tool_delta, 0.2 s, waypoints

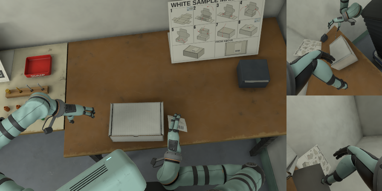R 39 1036 367, 29 45 85, -1 -88 47, 69, tips 13 -1 104, 18 81 105, 3 80 105. L -331 1008 392, 1 100 1, -96 2 -28, 70, tips 13 2 105, 18 -81 105, 3 -81 105. Base. Camera 1189, -8 90 43, 100 9 0

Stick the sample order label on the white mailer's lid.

R500500500500500499501t500499500i500499500m500500500 L500500501500500501500t500501499i500501500m500499499 B500500500
